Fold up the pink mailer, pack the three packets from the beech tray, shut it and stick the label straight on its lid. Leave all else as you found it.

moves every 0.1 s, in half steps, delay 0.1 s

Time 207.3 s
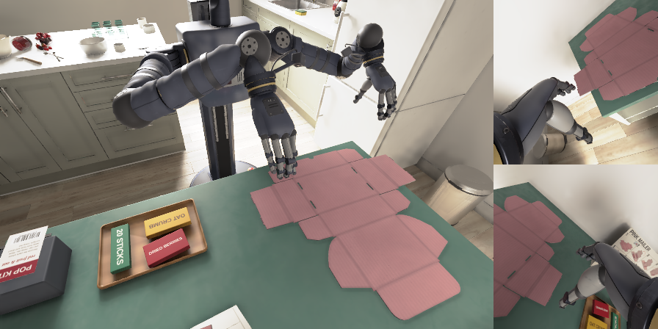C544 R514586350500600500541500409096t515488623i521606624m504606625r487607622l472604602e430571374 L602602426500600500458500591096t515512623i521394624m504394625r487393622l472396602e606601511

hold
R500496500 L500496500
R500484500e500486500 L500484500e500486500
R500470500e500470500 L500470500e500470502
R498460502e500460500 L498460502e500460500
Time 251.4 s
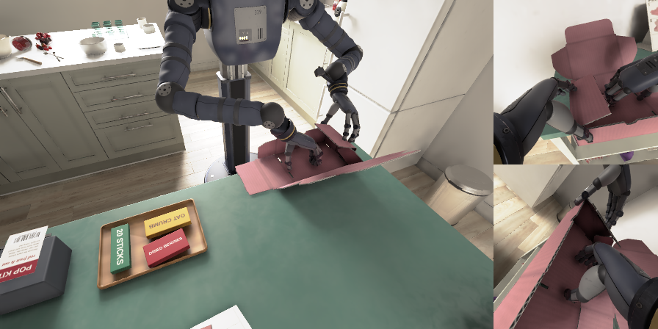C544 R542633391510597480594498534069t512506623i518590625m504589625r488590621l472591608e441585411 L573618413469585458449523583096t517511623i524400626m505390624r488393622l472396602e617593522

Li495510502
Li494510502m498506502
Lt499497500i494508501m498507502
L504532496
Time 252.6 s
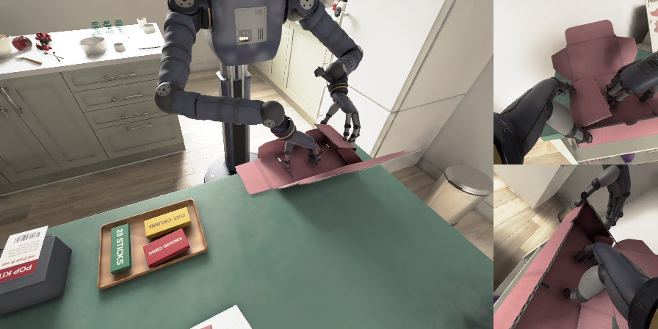C544 R541631391508598481594499534068t515506624i521589626m504589625r488590621l472591608e440584411 L573618413470585457449524583096t515511623i520402626m504392625r488393622l472396602e617593523

R458480479522526504500t500490501i500509500m500509500r500508501l500507497 Lm498510502
R452492474524530504500t500489500i500509500m500511500r500510500l500509496
R452492474524528506500i500507500 Li497504500
R452492474524528506500i500504500 Lt499497501i498503500
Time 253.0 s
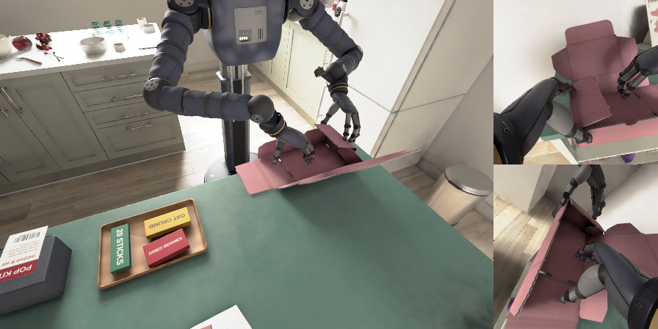C544 R531625388503600494599498516089t515494625i521598626m504599625r487599622l472599605e434581410 L573618413470585457449524583096t515511623i520402626m504393625r488393622l472396602e617593523

R452494476526530504500 Li498502500m498510502
R452494476526530504500r500501500 Li498503500
R452494474524528506500 Li498504501
R452494474524528506500 Li498505501m497511502
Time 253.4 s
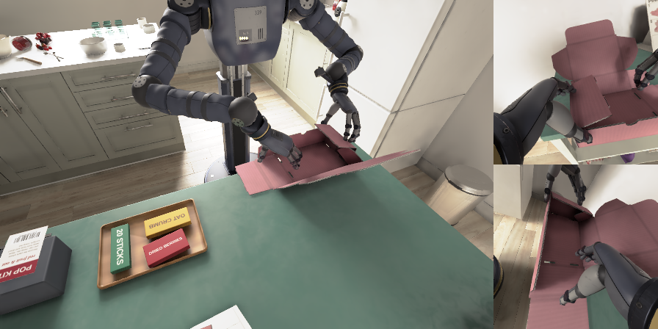C544 R520623384501599513600500493093t515493624i521601626m504601625r487601622l472601604e426579411 L573618413470585457449524583096t515512623i520402626m505393625r488393622l472396602e617593523

R452494476524528506500 L500534498514500505500
R450494474524530504500 Li499504500
R452494474524528504500t500495499i500505499m500506500r500505500l500504498 Li499504501
R464498475526526500500e478488504 Li499505501
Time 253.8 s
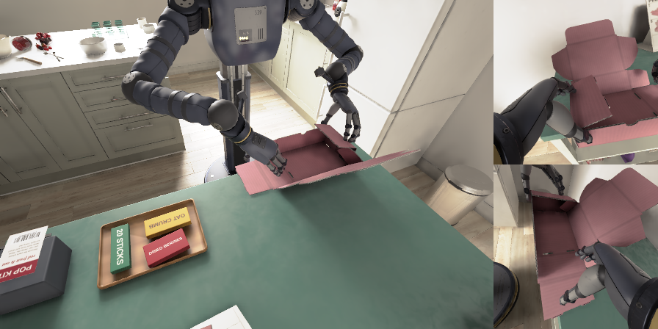C544 R508620380502595530596507471094t515492624i521601626m504601625r487602622l472601604e418577412 L573618413470585457449524583096t515512623i520402626m505393625r488393622l472396602e616593522

R476502474527526494500m500504500e484494505 Li499506502
R482504473525526492500e489506507 L502534500514500505500i499505501m497511503
R486506475525524490500e493512508 Li499503501
R486506475527524488500 Li499503500
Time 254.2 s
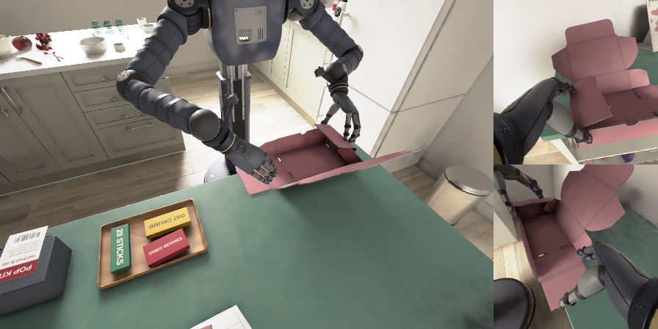C544 R503619376514587547589510455096t515488623i521604625m504606625r487607622l472604602e414577413 L573618413470585457449523583096t515512623i520402626m505393625r488393622l472396602e617593522

R486506475527524488500 L500534498i499503500
R488506475527524488500 Li499502500m496512502
R488508475527524488500 Li499503500
R488508475527524490500 Li500504501
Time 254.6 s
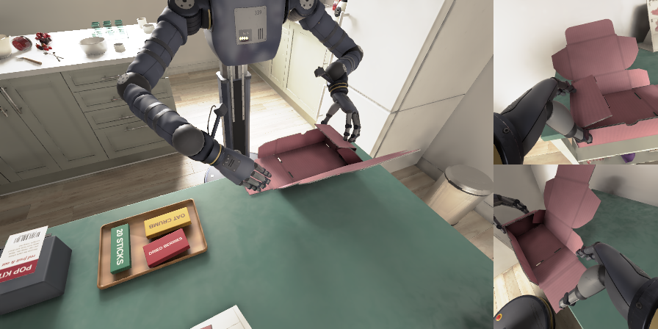C544 R500619372532574559580513441096t515488623i521604625m504606625r487607622l472604602e413579415 L573618413470585457449524583096t515512623i520402626m505393625r488393622l472396602e616593522

R494508473525524488500 Li500505501
R517510465523522484500 Li500505502
R537518457524520480500
R548518454524518478500 Li499503500
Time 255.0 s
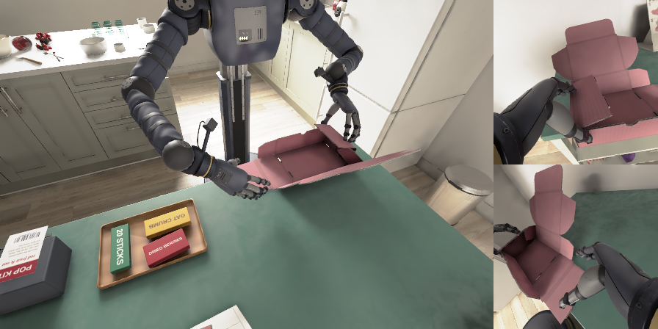C544 R502620366550557565570517431096t515488623i521604625m504606625r487607622l472604602e415583416 L573618413470585457449524583096t515512623i521402627m505393625r488393622l472396602e616593522

R551518462522516480500 Li499502500
R559512487513508487500 Li500501499m495512502
R567506511506500494500 Li500501500
R571504520504496496500e534504497 Li500502501
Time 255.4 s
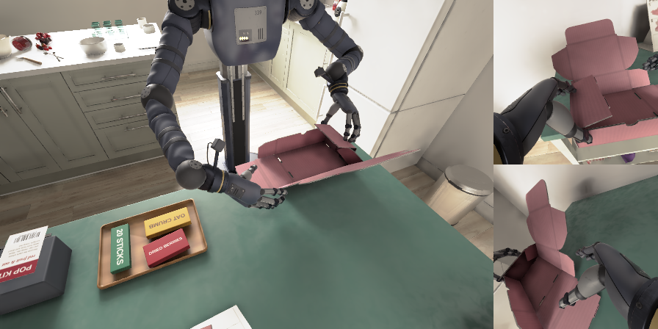C544 R514622362562541567567517427096t515488623i521604625m504606625r487607622l472604602e428588415 L573618413470585457449524583096t515512623i521402626m505393625r488393622l472396602e616593522

R573504520504494496500 Li500504502m495513503
R571506518502496496500 Li500503501
R561508521502492498500 Li500502500
R529512518500482502500 Li500500499
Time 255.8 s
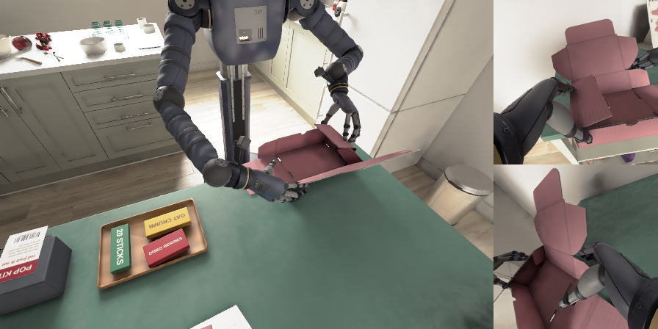C544 R529622368560538570570517431096t515488623i521604625m504606625r487607622l472604602e437589414 L573618413470585457449524583096t515512623i521403627m504393625r488393622l472396602e616593522

R501512516496476506500 Li500497499
R489498517491476507500i501503499 Li499495498
R488486519487476509500 Li499494498m497513502
R491484517483480511500 Li499492497
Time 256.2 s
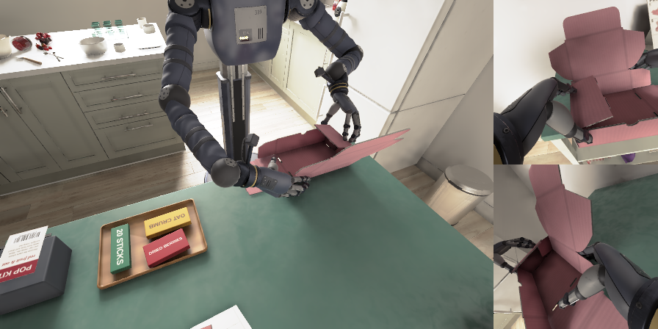C544 R529622373546544577580517443096t515488623i521606624m504606625r487607622l472604602e442587413 L573618413470585457449524582096t515512623i521402627m503393625r488393622l472396602e616593522

R491488515483482511500 Li500491497
R489494515483484511500 L500538500i500491497
R491498513485486511500 L500540498i500492497
R496500506i500498501 L500540498i500493497m497514502
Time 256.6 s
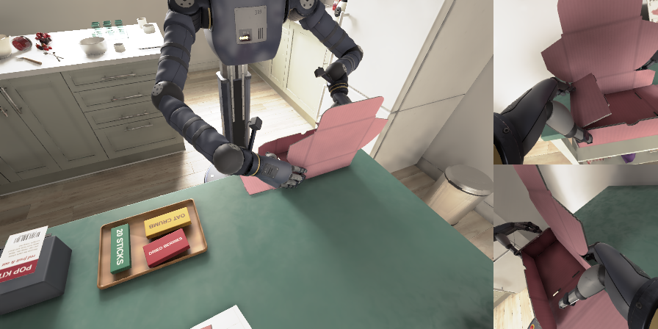C544 R526619377532557576586517451096t515488623i521608623m504606625r487607622l472604602e438584411 L573618413470585457449524582096t515512623i521396625m504393625r488393622l472396602e616593523

Ri500497501
R502506496500498500500i501496502 Lm497515503
Ri501495502
R502504496
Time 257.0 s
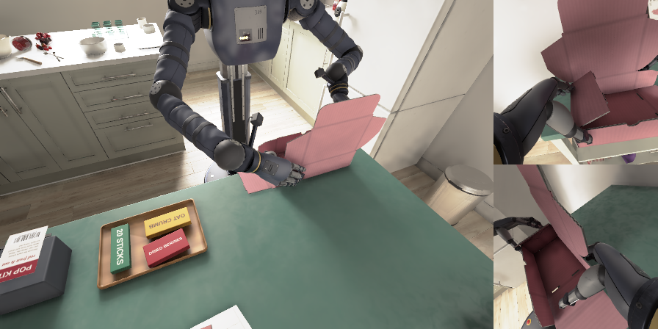C544 R525619378529560575587517453096t515488623i521609623m504606625r487607622l472604602e437583411 L573618413470585457449524582096t515512622i521394624m504392624r488393622l472396602e616593523

Ri500496502 Li500497499m499511503
Ri500499500 L498520500i498503501m501493499
Ri500501500 Lt501498500i498506503m502489498
Li498509504m502491498
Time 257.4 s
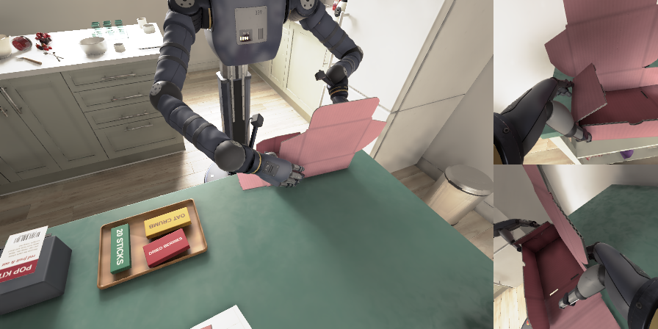C544 R525620378529560575587517453096t515488623i521604625m504606625r487607622l472604602e437583411 L573621413469586459448521583096t514509623i522385620m502401627r487393622l472396602e616594522

Lt501502500i498512505m502495499
Li497514506
Ri500501500 Lt500502500i497515506
R494502498500504500500 Lt500501500i497516506
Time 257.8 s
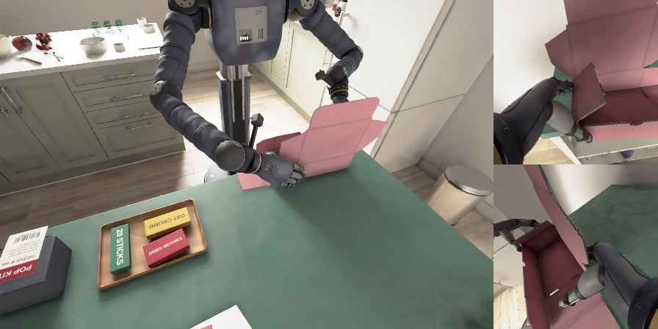C544 R525620378529560575587517453096t515488623i521605624m504606625r487607622l472604602e437583411 L573621412469586459448521583096t515511623i522387621m504394626r488393622l472396602e616593522

R480502500496514504500e451498506 Lt500501500i497516506
R466500503492520505500 Li497517506
R462500503492522505500 Li498518506
R458500499490524505500t500505501i500499500m500499500r500494500l500496502 Li499518506
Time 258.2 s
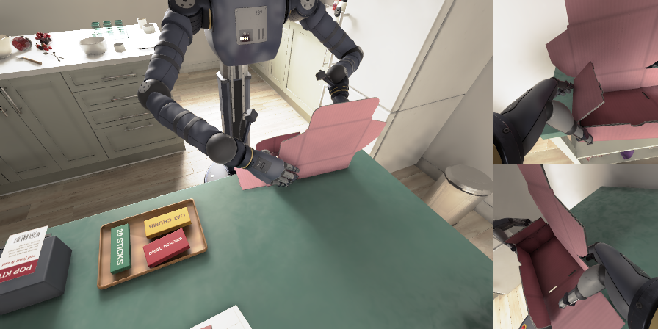C544 R520620378535564569580517443096t515488623i521605624m504606625r487607622l472604602e428583412 L573622413469586460448520583096t515513623i519397625m504394626r488393622l472396602e616594522

R446502492484524505500t500510503i500497501m500498500r500495500l500497502 Li501504501
R437502487480524504500t500517504i500494502m500496501r500495500l500497502 Li501498500
R431504485478526504500t500522503i500492502m500494501r500499500l500501499 Li501491498
R440502499480526504500t501521501i499491502m500494500r500498500l500499500 Li501489497
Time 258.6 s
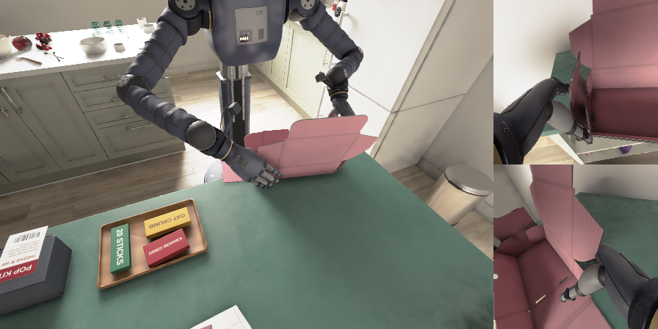C544 R508620375544573552567511427085t515501626i521599626m504603626r487601622l472600605e411581417 L573623413468587462448518584096t515512623i520405627m504394626r488393622l472396602e616594522

R463494537481526509500t500492497i500501498m500497499r500496500l500499501
R497484566485524511500t500491497i500498498m500492499r500489500l500495503 Li501495499
R539476565490518505500t499489498i501509498m500490500r500495500l500492504
R572474550494514504500t500500499m500495500r500495500
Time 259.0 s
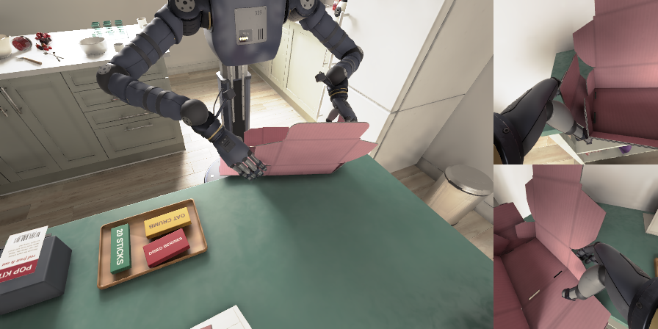C544 R503618383548582532552504414076t515504625i520595626m504595625r487593622l472596606e396575425 L573623413468587462448517584096t514512623i521395625m504394626r488393622l472396602e616594522

R591476539496510502500t500501500i501500500m500501500l500497501
R596476536496508502500t500512500i500488501m500499500e573532468
R595476538498508502500t501524499i500482501m500494500r500499500
R597478540498506502500t502534495i499479500m500490499 Lt504499501
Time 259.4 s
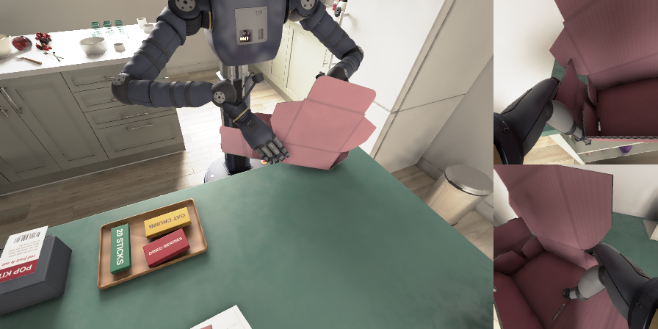C544 R522613391550583525544501410068t515510625i521595626m504592625r488591622l472591608e406581420 L573623413468587462448517584096t510512622i521396625m504394626r488393622l472396602e616593522

R605488544498504502500t500490500i501496500m500498500r500499500 Lt509500501
R607494539500504504500t499478501i501500499l500499500 Lt511502500i501498499
R608502533502502504500t499473501 Li503499500
R612512533502500504500t499485499i501500499l501499501e613516491 Lt504503499i504501501
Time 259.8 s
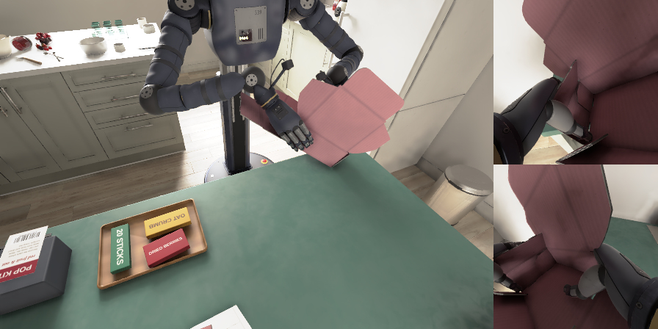C544 R542607398552583520538499407065t515509625i521590625m504588625r488590622l472591608e427588415 L574622413470587461447519583096t517510624i516391623m504394625r488393622l472396602e616593522

R617516539502498504500t499491499l501499501e615510495 Lt503504499
R607520542i501499500 Li510509505
R575536540t500502500i500496500m500499500r500495500l500496501 L478506494t499504499i512514507m504506501
Rt500512501i500494501m500498500r500493500l500495500 Lt498503499i513517508m505509502
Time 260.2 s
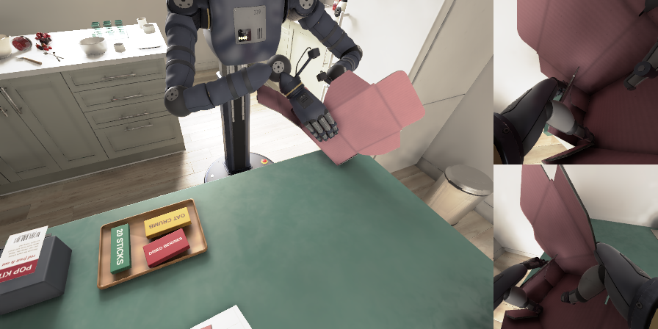C544 R559600400554582517533497406077t515497624i521590625m504589625r488589622l473590609e447588413 L576621413472587460444519581096t519512623i511383618m498386623r487393622l472396602e616593523

Rt500519501i500491501m500496500l499497500 Li513519509m506511503
R506504496500500500500t500518500i500490500m500496499l499501499 L506504496500500500500t498502499i514521509m507512503 B500500500
Rl499503498 Lt498502499i514523509m507513503
Rm500499500l499503498 Lt497501499i510519506m505508501
